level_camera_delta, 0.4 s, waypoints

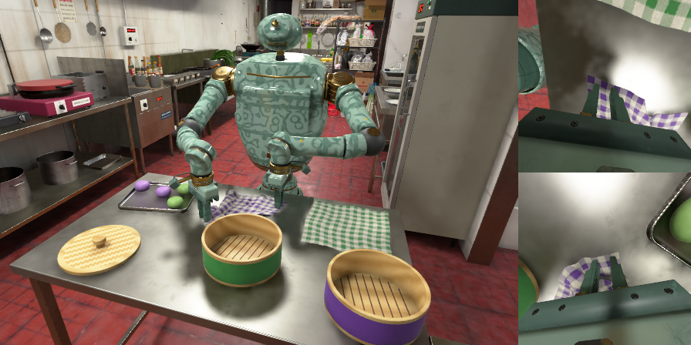R -167 541 839, 0 100 0, -62 0 78, 20. L 76 541 928, 1 100 0, -34 0 -94, 20. Base. Camera 554, 1 42 91, 100 -1 0

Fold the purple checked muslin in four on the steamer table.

R508504493500470500499 L510503513501497500499 B500500500
